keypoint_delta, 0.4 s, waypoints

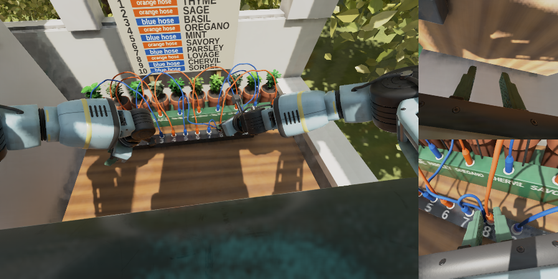R 52 549 486, -45 70 55, 78 1 63, 19. L -344 529 322, -71 70 -10, 13 0 -99, 40. Base. Camera 619, 0 80 60, 100 0 0

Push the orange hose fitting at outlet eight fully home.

R500509500500501501500501501 L500500500 B500500500
